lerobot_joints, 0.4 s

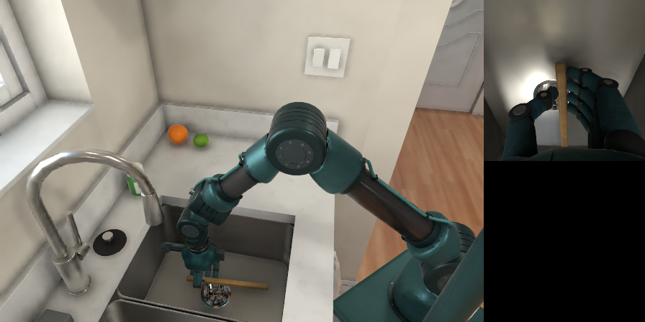R joints -46 47 100 0 33 87, 432 421 739, 0 0 -100, 75 -66 0, 10, tips 0 -18 144, 35 10 146, 12 10 146, -12 10 146, -35 10 147. Camera -124 633 1643, 66 -42 -63, -54 -84 -1
{"j1.pos": -45.6, "j2.pos": 47.3, "j3.pos": 99.8, "j4.pos": 0.0, "j5.pos": 32.9, "j6.pos": 86.6, "grip.pos": 8, "thumb_x.pos": 0.0, "thumb_y.pos": -18.3, "thumb_z.pos": 143.9, "index_x.pos": 34.5, "index_y.pos": 9.8, "index_z.pos": 145.9, "middle_x.pos": 11.5, "middle_y.pos": 10.2, "middle_z.pos": 146.2, "ring_x.pos": -11.5, "ring_y.pos": 10.3, "ring_z.pos": 146.1, "little_x.pos": -34.5, "little_y.pos": 10.4, "little_z.pos": 146.5}

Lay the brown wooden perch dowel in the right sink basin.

{"j1.pos": -45.6, "j2.pos": 49.8, "j3.pos": 99.8, "j4.pos": 0.0, "j5.pos": 30.3, "j6.pos": 86.6, "grip.pos": 0, "thumb_x.pos": 0.0, "thumb_y.pos": 3.1, "thumb_z.pos": 134.6, "index_x.pos": 34.5, "index_y.pos": -0.2, "index_z.pos": 140.9, "middle_x.pos": 11.5, "middle_y.pos": 0.8, "middle_z.pos": 142.3, "ring_x.pos": -11.5, "ring_y.pos": 2.1, "ring_z.pos": 142.5, "little_x.pos": -34.5, "little_y.pos": -0.6, "little_z.pos": 141.5}
